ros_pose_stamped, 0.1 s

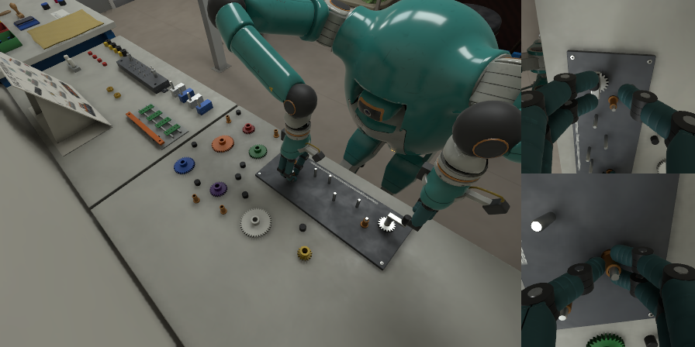R 431 -35 32, 10 1 -100, 99 11 10, 3, tips 0 -11 146, 12 10 147, -12 9 146. L 381 271 141, -1 0 -100, 99 11 -1, 17, tips 0 18 146, 12 -16 147, -12 -16 147. Base. Camera 743 302 639, -32 -52 -79, -77 62 -10
right_pose: {position: {x: 0.4311, y: -0.0354, z: 0.0325}, orientation: {x: 0.664, y: 0.746, z: 0.037, w: 0.033}}
right_gripper: {position: 0.0029}
right_thumb: {thumb_x: 0.0000, thumb_y: -0.0106, thumb_z: 0.1457}
right_index: {index_x: 0.0115, index_y: 0.0102, index_z: 0.1469}
right_middle: {middle_x: -0.0115, middle_y: 0.0088, middle_z: 0.1463}
left_pose: {position: {x: 0.3814, y: 0.2708, z: 0.1406}, orientation: {x: -0.666, y: -0.746, z: 0.004, w: 0.004}}
left_gripper: {position: 0.0169}
left_thumb: {thumb_x: 0.0000, thumb_y: 0.0176, thumb_z: 0.1456}
left_index: {index_x: 0.0115, index_y: -0.0165, index_z: 0.1466}
left_middle: {middle_x: -0.0115, middle_y: -0.0164, middle_z: 0.1468}
base: {forward: 0.0000, left: 0.0000, turn_left: 0.000}

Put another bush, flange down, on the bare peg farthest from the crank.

right_pose: {position: {x: 0.4312, y: -0.0354, z: 0.0326}, orientation: {x: 0.664, y: 0.746, z: 0.037, w: 0.033}}
right_gripper: {position: 0.0080}
right_thumb: {thumb_x: 0.0000, thumb_y: -0.0136, thumb_z: 0.1457}
right_index: {index_x: 0.0115, index_y: 0.0132, index_z: 0.1469}
right_middle: {middle_x: -0.0115, middle_y: 0.0118, middle_z: 0.1463}
left_gripper: {position: 0.0172}
left_thumb: {thumb_x: 0.0000, thumb_y: 0.0175, thumb_z: 0.1458}
left_index: {index_x: 0.0115, index_y: -0.0167, index_z: 0.1468}
left_middle: {middle_x: -0.0115, middle_y: -0.0163, middle_z: 0.1468}
base: {forward: 0.0000, left: -0.0002, turn_left: 0.000}
